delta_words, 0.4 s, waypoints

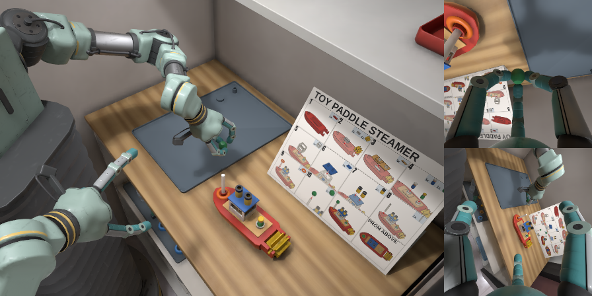R -200 554 396, 28 53 80, 95 -26 -16, 142, tips 0 -82 147, 71 41 147, -71 41 147. L 0 747 702, 45 87 19, -71 22 67, 20, tips 0 20 147, 18 -10 147, -11 -7 144. Base. Camera 881, -1 74 67, 100 1 0

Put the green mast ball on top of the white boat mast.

R right 0 tipaway 0 L right 2 up 24 near 92 cw 18 tipleft 1 close 15t500495498i495506497m500500500 B500500500
